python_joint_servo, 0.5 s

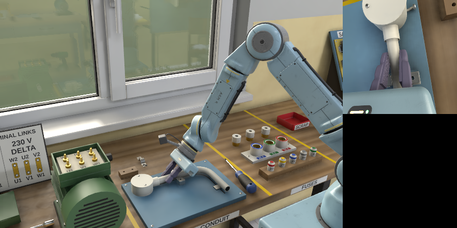R joints -19 43 15 118 90 34 16, 448 363 37, 1 72 -70, 100 -1 0, 18. Torso joints 454. Base. Camera -311 760 651, 80 -43 -42, -47 -88 1
arm.servo_j([-0.329, 0.750, 0.262, 2.060, 1.573, 0.590, 0.288])
arm.gripper.move(0.018)
torso.move(0.454)
base.move(0.000, 0.000, 0.000)

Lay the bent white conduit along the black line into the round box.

arm.servo_j([-0.353, 0.759, 0.265, 2.039, 1.596, 0.578, 0.292])
arm.gripper.move(0.000)
